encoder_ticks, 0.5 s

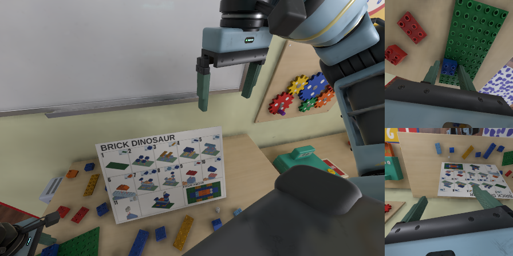R joints 141 48 -72 112 -57 115 -105, 368 -226 432, 0 0 -100, 0 100 0, 110. L joints 109 62 -109 113 -103 70 -40, 429 321 27, 0 0 -100, -100 6 0, 43. Torso joints 425. Base. Camera 179 -40 563, 67 -36 -65, -47 -88 0
3650,2597,1224,3328,1401,3358,849,110,3285,2753,811,3332,882,2839,1598,43,425,0,0,2048

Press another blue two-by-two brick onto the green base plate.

3649,2597,1224,3328,1400,3358,848,110,3307,2730,839,3404,891,2892,1676,51,425,0,0,2048
